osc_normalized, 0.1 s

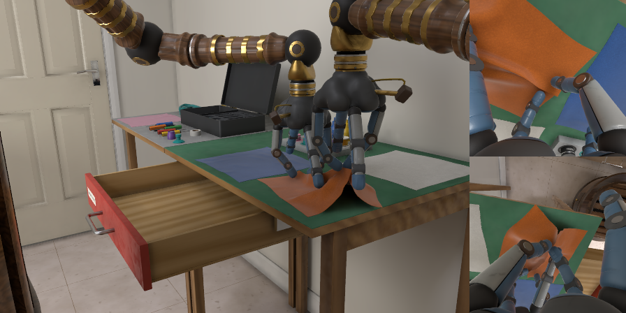R 571 -65 904, 0 0 -100, -74 67 0, 0, tips 0 -3 177, 121 0 175, 0 16 177, -121 0 174. L 621 102 841, 0 0 -100, -84 54 0, 23, tips 0 22 179, 145 0 159, 0 -21 178, -144 0 160. Base. Camera -70 -560 1134, 58 78 -26, 80 -60 -3

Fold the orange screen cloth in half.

[0.000, 0.000, 0.000, 0.000, 0.000, 0.000, 1.00, 0.000, 0.000, 0.000, 0.000, 0.000, 0.000, 0.000, 0.000, 0.000, 0.000, 0.000, 0.000, 0.000, 0.000, -0.007, 0.000, 0.000, 0.000, 0.76, 0.000, 0.000, 0.000, 0.000, 0.000, 0.000, 0.000, 0.000, 0.000, 0.000, 0.000, 0.000, 0.000, 0.000, 0.000]
